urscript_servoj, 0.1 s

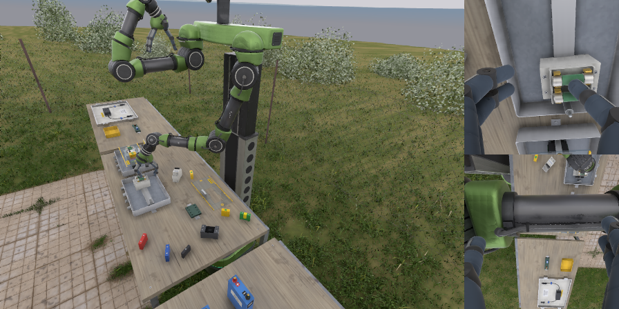R joints 5 79 132 3 108 -3, 240 -241 1633, 0 0 -100, 100 0 0, 126, tips 0 -75 146, 12 74 147, -12 74 147. L joints -47 13 80 -21 -58 -147, 468 -145 978, 0 0 -100, 94 -33 0, 61, tips 0 40 146, 12 -38 146, -12 -39 147. Torso joints 836. Base. Camera 814 943 1800, -58 -62 -54, -75 66 4
servoj([0.0845, 1.3859, 2.3099, 0.0575, 1.8915, -0.0465]) # right
rq_move(0) # right
set_thumb([0.000, -0.075, 0.146]) # right
set_index([0.012, 0.074, 0.147]) # right
set_middle([-0.012, 0.074, 0.147]) # right
servoj([-0.8213, 0.2348, 1.3895, -0.3633, -1.0160, -2.5640]) # left
rq_move(131) # left
set_thumb([0.000, 0.040, 0.146]) # left
set_index([0.012, -0.038, 0.146]) # left
set_middle([-0.012, -0.039, 0.147]) # left
set_torso([0.836])
set_base([0.000, 0.000, 0.0000])

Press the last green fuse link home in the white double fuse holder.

servoj([0.0841, 1.3848, 2.3088, 0.0573, 1.8930, -0.0461]) # right
servoj([-0.8162, 0.2384, 1.3671, -0.3567, -1.0039, -2.5646]) # left
set_index([0.012, -0.039, 0.146]) # left
set_base([0.000, 0.000, -0.0001])
